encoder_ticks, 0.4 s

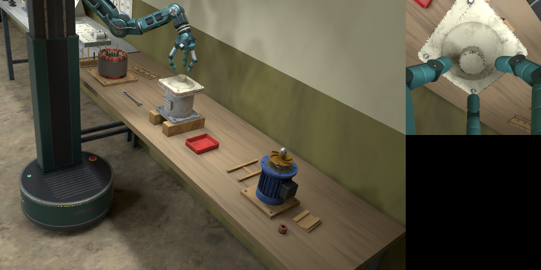R joints -46 41 79 -21 -85 -153, 495 372 310, 1 0 -100, -97 -24 -1, 62, tips 0 -39 152, 34 20 152, -34 20 152. Torso joints 797. Base. Camera 1871 -698 986, -64 58 -51, 61 78 13
1525,2516,2950,1814,1084,309,62,0,-39,152,34,20,152,-34,20,152,797,0,0,2048

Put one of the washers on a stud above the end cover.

1525,2517,2944,1814,1088,311,67,0,-45,154,39,22,154,-39,23,154,797,0,0,2048
